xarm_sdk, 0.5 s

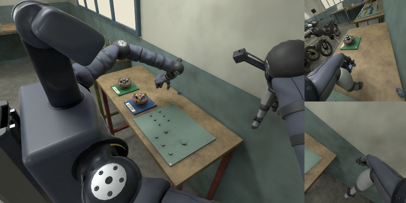R 506 -275 356, 0 0 -100, 100 0 0, 96, tips 15 -12 123, 21 106 124, 4 106 125, -13 107 122, -28 104 102. L 619 353 94, 24 15 -96, 53 -85 0, 36, tips 15 -12 125, 15 -82 125, 6 -44 74, -10 -40 66, -21 -39 60. Base. Camera 40 -389 672, 45 67 -60, 83 -56 0
right.set_servo_cartesian([506.0, -275.0, 355.7, -179.8, 0.1, 90.2])
right.set_gripper_position(850)
right.move_thumb(14.9, -12.1, 123.1)
right.move_index(21.1, 105.7, 124.2)
right.move_middle(3.9, 106.3, 125.3)
right.move_ring(-12.5, 106.7, 121.6)
right.move_little(-28.1, 104.4, 102.2)
left.set_servo_cartesian([619.3, 352.6, 94.1, 179.9, -16.5, 32.3])
left.set_gripper_position(315)
left.move_thumb(15.4, -12.0, 124.6)
left.move_index(15.2, -81.7, 125.4)
left.move_middle(5.9, -43.6, 74.1)
left.move_ring(-9.7, -39.9, 66.4)
left.move_little(-21.0, -39.4, 59.8)
base.move(0.0, 0.0, 0.0)

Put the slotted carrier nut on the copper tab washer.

right.set_servo_cartesian([505.6, -275.1, 355.9, -179.9, 0.1, 90.2])
right.move_thumb(14.9, -12.0, 123.1)
left.set_servo_cartesian([667.0, 334.3, 82.8, 179.7, -30.5, 18.1])
left.set_gripper_position(159)
left.move_thumb(15.8, -20.8, 124.1)
left.move_index(15.7, -70.8, 124.9)
left.move_middle(6.4, -43.6, 72.9)
left.move_ring(-9.7, -40.1, 65.8)
left.move_little(-21.2, -39.4, 59.1)
base.move(0.1, 0.0, 0.0)
